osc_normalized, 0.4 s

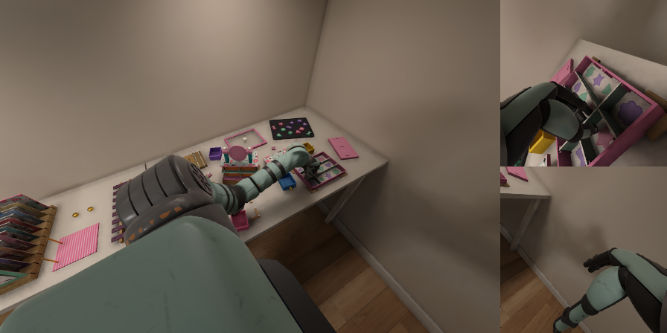R 398 -200 236, 0 0 -100, 100 0 0, 81, tips 13 -10 103, 18 89 104, 3 90 105. L 551 319 24, 9 6 -99, -99 13 -8, 12, tips 12 -27 104, 18 -52 106, 4 -52 105. Base. Head 55 47. Camera 70 65 637, 34 56 -75, 82 -57 -5

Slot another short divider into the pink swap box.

[0.000, 0.000, 0.000, 0.000, 0.000, 0.000, -1.00, 0.000, 0.000, 0.000, 0.000, 0.000, 0.000, 0.000, 0.000, 0.000, 0.000, -0.002, 0.184, -0.002, 0.030, 0.000, 0.68, 0.000, 0.000, 0.000, -0.006, 0.003, 0.000, 0.000, 0.002, 0.006, 0.000, 0.000, 0.000, 0.000, 0.000]
